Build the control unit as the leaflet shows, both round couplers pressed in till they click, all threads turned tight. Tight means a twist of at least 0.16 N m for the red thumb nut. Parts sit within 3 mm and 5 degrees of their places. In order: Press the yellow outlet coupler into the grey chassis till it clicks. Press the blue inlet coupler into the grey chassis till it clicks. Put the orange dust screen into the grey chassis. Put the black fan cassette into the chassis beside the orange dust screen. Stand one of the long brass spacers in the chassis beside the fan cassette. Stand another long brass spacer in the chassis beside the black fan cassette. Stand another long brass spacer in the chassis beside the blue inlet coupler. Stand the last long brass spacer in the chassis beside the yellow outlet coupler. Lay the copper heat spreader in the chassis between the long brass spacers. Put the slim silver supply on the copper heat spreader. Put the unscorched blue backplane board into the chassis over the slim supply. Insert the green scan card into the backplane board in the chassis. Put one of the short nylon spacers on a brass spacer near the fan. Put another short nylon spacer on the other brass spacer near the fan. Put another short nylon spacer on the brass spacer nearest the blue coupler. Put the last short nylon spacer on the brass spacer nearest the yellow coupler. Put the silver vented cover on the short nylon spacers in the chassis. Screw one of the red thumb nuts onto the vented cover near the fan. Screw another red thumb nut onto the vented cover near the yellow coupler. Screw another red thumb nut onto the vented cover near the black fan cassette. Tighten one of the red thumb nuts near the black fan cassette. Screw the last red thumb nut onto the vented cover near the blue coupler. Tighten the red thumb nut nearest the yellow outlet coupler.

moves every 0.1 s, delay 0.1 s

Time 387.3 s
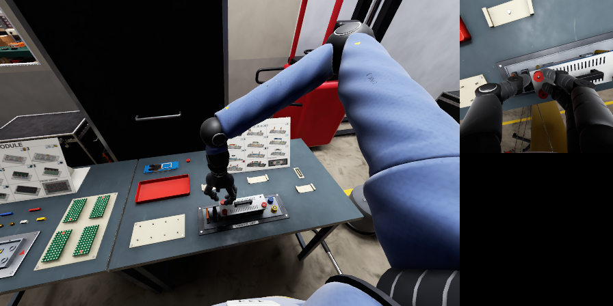C544 R485663352501600501599499486023t500477676i515521678m485522678e574524378 E488543

R500501498
R500504498
R500505498500500501500
R500505499i500499500m500498500
R500505499t500501500m500499500
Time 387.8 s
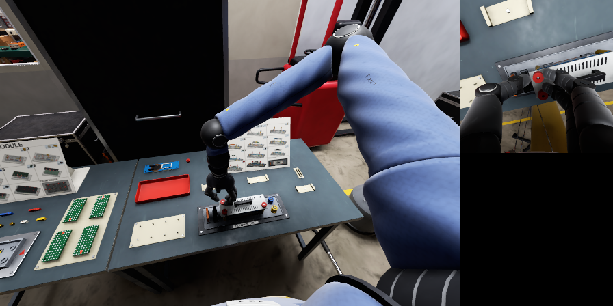C544 R485665352500600501599500485023t500477676i515521678m485522678e575526378 E488543

R499505498
R499505498
R499504499
R499503499
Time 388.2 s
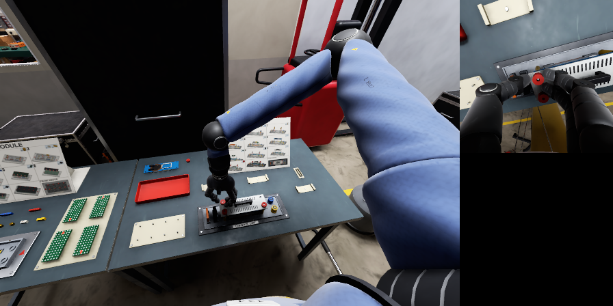C544 R485667352500600501599500485021t500478676i515521678m485521678e575528378 E488543

hold
R499501499
hold
Ri500501500
Rt500503500i500497500m500497500
Rt500504500i500495500m500495500
R499500499t500504500
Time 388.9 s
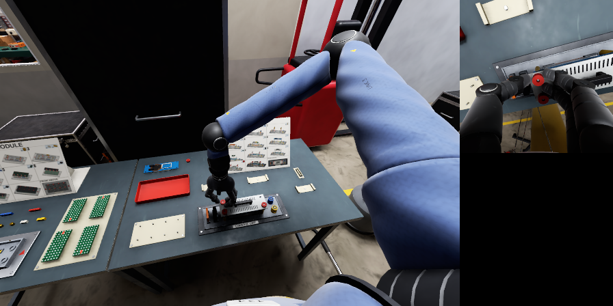C544 R485668352500600500599500486018t500479676i515519678m485520678e574529378 E488543

Rt500504500i500495500m500495500
R499500499500502500500t500501500i500499500m500500501
R499500499500510500500t500507497i500494498m500495498
R499500500500520500500t500515493i500489495m500489495
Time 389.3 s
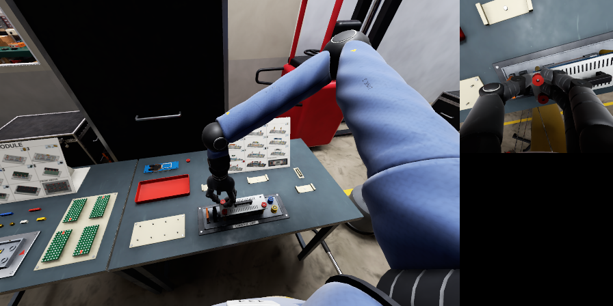C544 R485668352501600500599499483013t500481677i515517678m485517678e574529378 E488543

R499500500500529501500t500521490i500483493m500483493
R499500500501534501500i500485494m500485494e508507500
R500499500501536500500m500484494
R499500500500535500500m500483493
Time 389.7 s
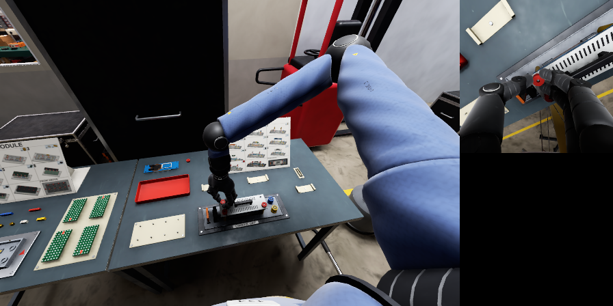C544 R485668352500600500586500450010t500483676i515514677m485517677e576531378 E488543

R499500500500528500500
R499499499500499500500
Ri500490496m500480493
hold
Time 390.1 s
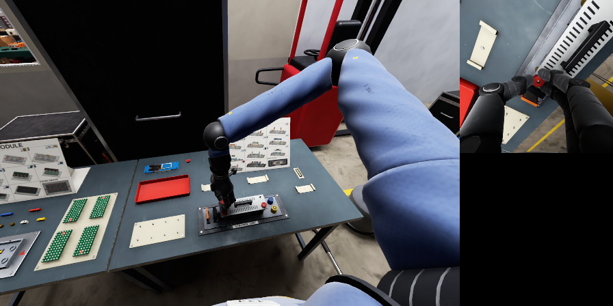C544 R485668352500600499568500427009t500483676i515512677m485518678e577533378 E488543

hold
R499499498
R499499499500500500500
hold
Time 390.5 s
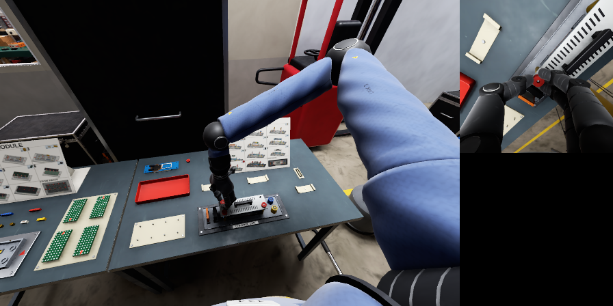C544 R485668352500600499572499430010t500483676i515512677m485518678e577533378 E488543

hold
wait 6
R499499498501499500500t500512495i500494497m500488495
R499499498501497500500t500502499i500499499m500498499
R499498498t500499500i500501500m500501500
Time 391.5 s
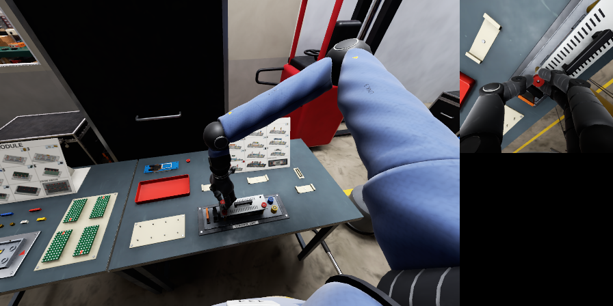C544 R485668352500600499573500431010t500483676i515513677m485518678e578533378 E488543

R499496498t500498500i500502500m500502500
R499493498t500497500i500503500m500503500
R499488498t500495500i500508500m500505500
R499485498t500494500i500509500
